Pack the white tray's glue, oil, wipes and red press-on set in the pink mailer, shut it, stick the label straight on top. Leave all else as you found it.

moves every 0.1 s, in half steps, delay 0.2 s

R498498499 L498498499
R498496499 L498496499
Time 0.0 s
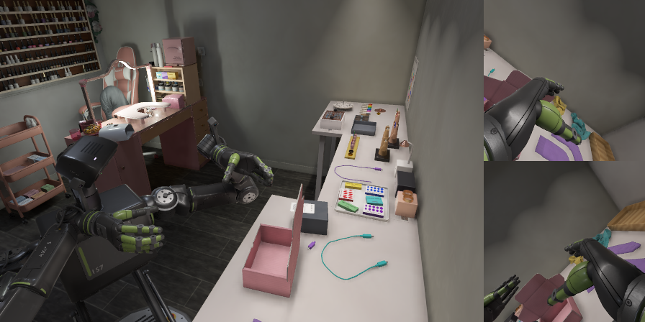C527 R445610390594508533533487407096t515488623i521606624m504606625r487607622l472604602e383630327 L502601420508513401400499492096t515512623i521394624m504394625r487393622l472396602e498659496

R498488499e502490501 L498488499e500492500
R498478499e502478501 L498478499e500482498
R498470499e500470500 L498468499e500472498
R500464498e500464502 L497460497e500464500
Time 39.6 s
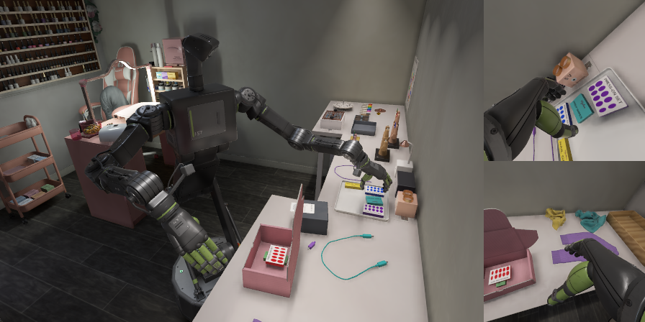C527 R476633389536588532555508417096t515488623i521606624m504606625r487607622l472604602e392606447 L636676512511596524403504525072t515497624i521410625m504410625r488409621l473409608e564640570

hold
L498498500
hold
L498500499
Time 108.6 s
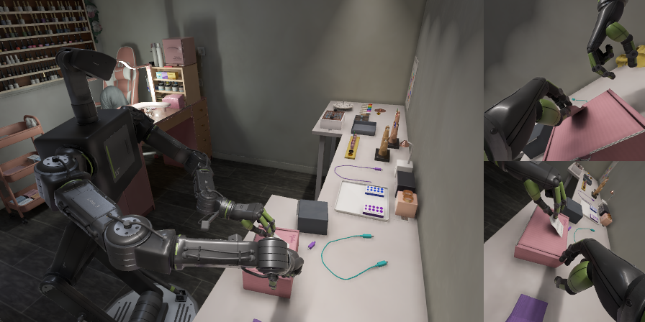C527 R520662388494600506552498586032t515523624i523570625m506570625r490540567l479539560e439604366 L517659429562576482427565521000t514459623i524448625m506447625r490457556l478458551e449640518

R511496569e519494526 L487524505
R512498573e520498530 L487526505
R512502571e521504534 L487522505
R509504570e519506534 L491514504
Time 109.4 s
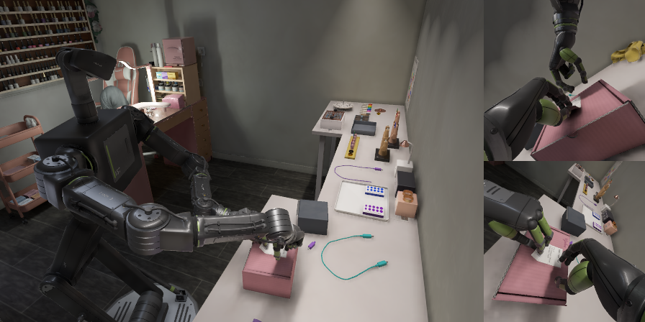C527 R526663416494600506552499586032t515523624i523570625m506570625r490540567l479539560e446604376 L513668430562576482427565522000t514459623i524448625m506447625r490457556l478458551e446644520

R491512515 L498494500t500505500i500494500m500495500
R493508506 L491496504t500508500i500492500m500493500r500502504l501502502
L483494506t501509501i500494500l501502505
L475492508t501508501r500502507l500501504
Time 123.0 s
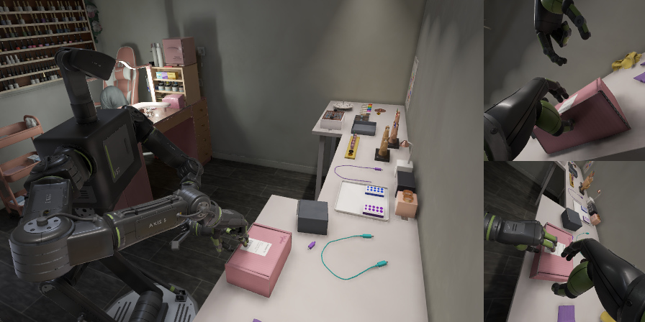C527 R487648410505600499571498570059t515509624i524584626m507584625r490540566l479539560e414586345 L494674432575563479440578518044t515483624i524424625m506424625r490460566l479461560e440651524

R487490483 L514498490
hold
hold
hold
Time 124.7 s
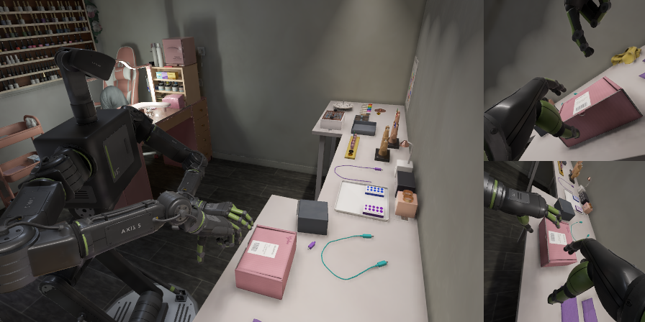C527 R480646401504600498582498558096t515490623i524604625m507604625r490540566l479539560e402586340 L493662442564575483428566522091t515505625i524400626m506399625r490460566l479461560e446645533

R482498484500518500500 L521460567509500529500e520452547
R482496486500516498500 L517470553508500523500
R490496492500510498500 L510484531505500513500
hold
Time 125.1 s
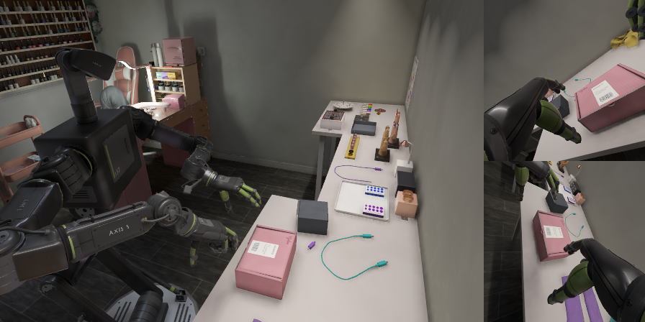C527 R476646397503600498589498545096t515490623i524604625m507604626r490540566l479539560e396588338 L498651458544589490415545527096t515510624i524396625m506396625r490460566l479461560e451633546

R498498500
L499498502
hold
hold
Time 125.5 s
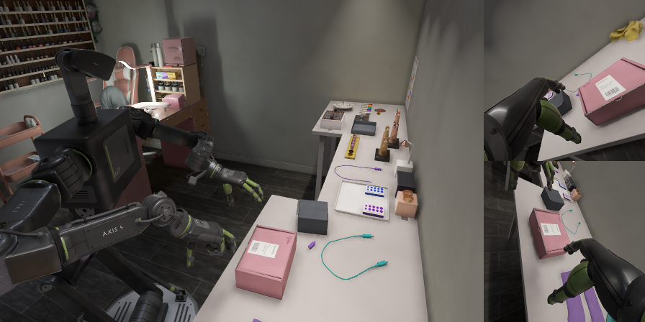C527 R475646395504600498591497541096t515490623i524604625m507604626r490540566l479539560e394588338 L499649462539592492413539529096t515510624i524396625m506396625r490460566l479461560e452631548

hold
hold
R499498502
hold
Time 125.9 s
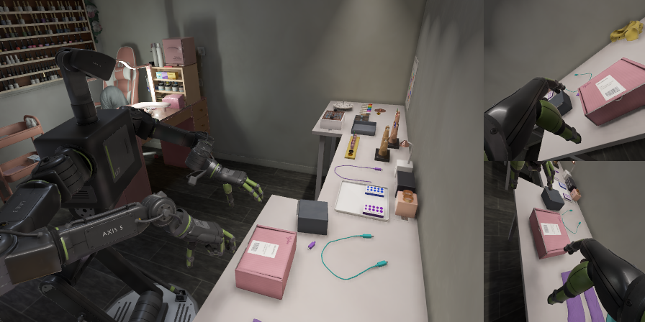C527 R475646395504600497591497542096t515490623i524604625m507604626r490540566l479539560e394588338 L499649462539592492413539529096t515510624i524396625m506396625r490460566l479461560e452630548

hold
hold
hold
hold
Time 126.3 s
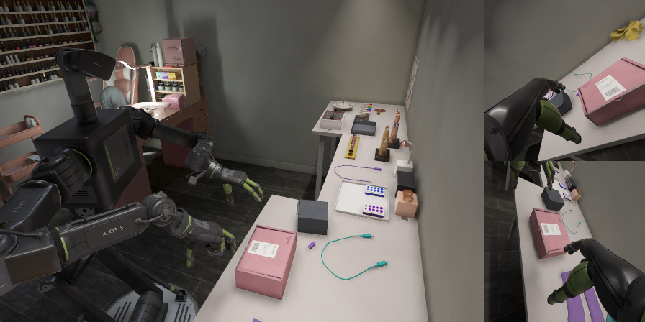C527 R475646395504600497591497542096t515490623i524604625m507604626r490540566l479539560e394588338 L499649462539592492413539529096t515510624i524396625m506396625r490460566l479461560e452631548

done
